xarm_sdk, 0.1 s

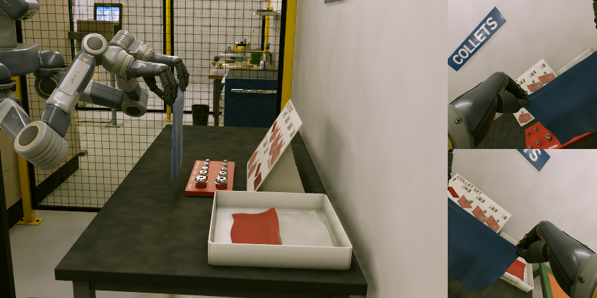R 569 -189 335, 47 3 -88, 88 4 47, 0, tips 14 40 125, 21 51 126, 4 50 125, -12 47 121, -27 49 110. L 574 28 336, 47 -4 -88, -88 8 -47, 0, tips 16 -42 125, 23 -53 127, 5 -50 125, -13 -47 122, -28 -49 109. Base. Camera 751 -1459 554, -2 96 -27, 100 3 2
right.set_servo_cartesian([569.1, -189.1, 335.3, 152.0, -0.3, 93.0])
right.set_gripper_position(0)
right.move_thumb(14.4, 40.4, 125.0)
right.move_index(21.4, 50.7, 125.8)
right.move_middle(4.0, 50.1, 125.3)
right.move_ring(-12.3, 47.2, 121.4)
right.move_little(-27.3, 49.3, 109.5)
left.set_servo_cartesian([574.2, 27.8, 335.8, -152.1, 0.3, -95.1])
left.set_gripper_position(0)
left.move_thumb(15.6, -42.4, 124.9)
left.move_index(22.6, -53.3, 126.6)
left.move_middle(4.7, -49.9, 125.5)
left.move_ring(-12.6, -47.0, 121.8)
left.move_little(-28.1, -49.2, 109.4)
base.move(0.0, 0.0, 0.0)

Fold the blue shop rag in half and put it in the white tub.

right.set_servo_cartesian([568.0, -189.1, 335.9, 152.0, -0.2, 93.0])
right.move_thumb(16.8, 58.0, 118.6)
right.move_index(20.0, 40.3, 121.9)
right.move_middle(4.5, 46.4, 123.5)
right.move_little(-27.4, 49.9, 109.5)
left.set_servo_cartesian([573.1, 28.5, 336.3, -152.1, 0.4, -95.1])
left.move_thumb(16.4, -59.2, 118.6)
left.move_index(20.4, -40.9, 122.4)
left.move_middle(4.4, -46.7, 123.6)
left.move_ring(-12.6, -47.2, 121.8)
left.move_little(-27.5, -49.5, 109.4)
base.move(15.2, -51.7, 0.0)
